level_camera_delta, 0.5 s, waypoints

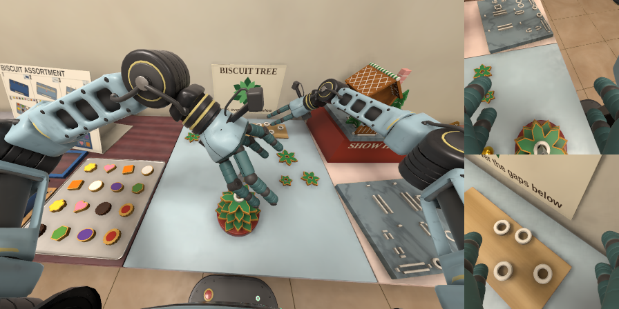R 220 380 591, -42 72 55, 80 0 60, 112, tips 19 -66 132, 19 66 131, -19 66 131, -19 -66 131. L 62 228 171, 73 65 -22, -28 -1 -96, 100, tips 19 59 132, 19 -57 132, -19 -57 132, -19 58 132. Base. Head 3 47. Camera 459, 0 73 68, 100 0 0

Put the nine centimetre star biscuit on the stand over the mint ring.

R501500500i500500500m500501500 L615556513502456515511t500507500i500491499m500491499r500509499 B500500500 E501500
